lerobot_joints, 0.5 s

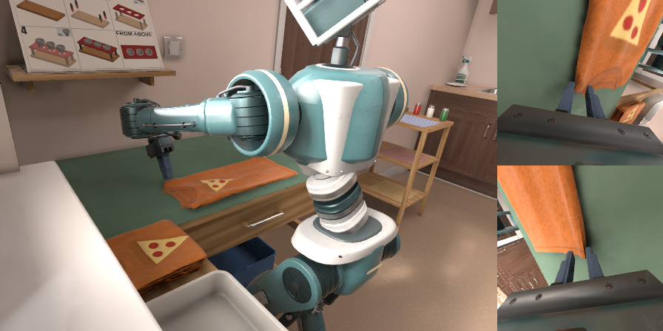R joints 78 20 -92 48 99 -104 -65, 504 -203 35, -50 -2 -87, 86 6 -50, 22. L joints 77 31 -91 61 100 -103 -56, 474 234 37, -50 -2 -86, -86 -4 50, 22. Torso joints 354. Base. Camera -465 638 516, 72 -57 -39, -60 -80 7
{"right_j1.pos": 77.5, "right_j2.pos": 20.4, "right_j3.pos": -92.5, "right_j4.pos": 47.5, "right_j5.pos": 98.9, "right_j6.pos": -104.3, "right_j7.pos": -65.4, "right_grip.pos": 20, "left_j1.pos": 76.6, "left_j2.pos": 31.1, "left_j3.pos": -91.3, "left_j4.pos": 61.2, "left_j5.pos": 100.2, "left_j6.pos": -102.7, "left_j7.pos": -56.3, "left_grip.pos": 20, "t1.pos": 353.9, "forward.pos": 0.0, "left.pos": 0.0, "turn_left.pos": 0.0}

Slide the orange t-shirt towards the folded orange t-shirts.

{"right_j1.pos": 81.4, "right_j2.pos": 20.1, "right_j3.pos": -93.6, "right_j4.pos": 47.2, "right_j5.pos": 100.5, "right_j6.pos": -104.8, "right_j7.pos": -65.5, "right_grip.pos": 20, "left_j1.pos": 80.2, "left_j2.pos": 30.9, "left_j3.pos": -91.5, "left_j4.pos": 60.8, "left_j5.pos": 101.1, "left_j6.pos": -103.8, "left_j7.pos": -56.3, "left_grip.pos": 20, "t1.pos": 354.0, "forward.pos": -0.1, "left.pos": 0.0, "turn_left.pos": 0.0}
